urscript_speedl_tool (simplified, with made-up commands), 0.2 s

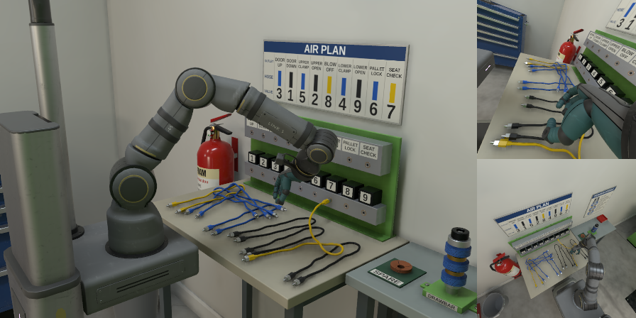R 95 439 1107, -39 92 -7, -9 4 99, 13, tips 14 22 90, 14 58 91, 5 37 62. Base. Camera 1426, 0 28 96, 100 0 0

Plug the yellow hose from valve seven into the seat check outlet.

speedl(in_tool([0.026, -0.054, 0.164, 0.26, -0.13, -1.01]), a=5)
rq_move(212)
set_thumb([0.000, 0.000, 0.000])
set_index([0.000, 0.000, 0.000])
set_middle([0.000, 0.000, 0.000])
set_base([0.000, 0.000, 0.00])
